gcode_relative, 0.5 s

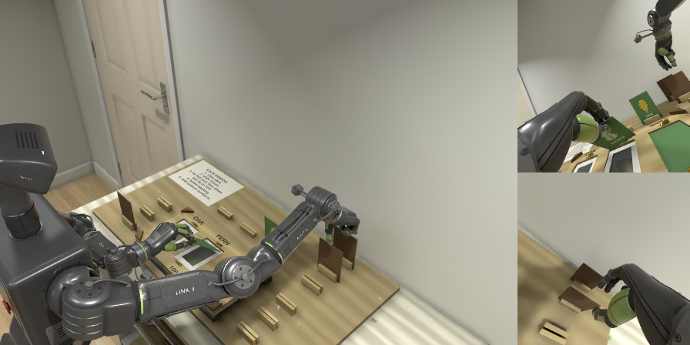R 733 -295 1032, 0 0 -100, 100 0 0, 36, tips 15 21 125, 24 73 126, 6 72 125, -10 40 66, -21 39 59. L 430 18 998, 79 -9 -61, -61 -7 -79, 0, tips 15 -42 125, 23 -55 126, 6 -55 125, -10 -42 58, -22 -41 52. Base. Camera -119 -916 1977, 55 61 -57, 74 -67 -2

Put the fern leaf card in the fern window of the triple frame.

T1 G91 G1 X0.0 Y0.0 Z0.0 A0.0 B0.0 C0.0 S36.2
T2 G91 G1 X-3.1 Y-0.7 Z-12.0 A-4.4 B-0.8 C-0.3 S0.1
